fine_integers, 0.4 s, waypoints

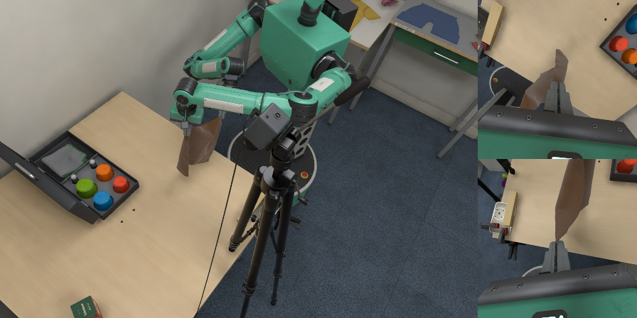R 486 44 272, 41 33 -85, 62 -79 -1, 2. L 687 100 351, 0 0 -100, 70 -72 0, 2. Base. Camera 1139 850 1418, -41 -42 -81, -80 59 11
48572,4402,27247,-26979,-9243,-7661,183,68714,9956,35088,29071,11841,-37,184,0,0,0

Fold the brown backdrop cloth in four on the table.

48487,2600,28137,-28568,-8299,-5687,0,69292,8927,33686,29789,9916,10,0,-12,3,-2
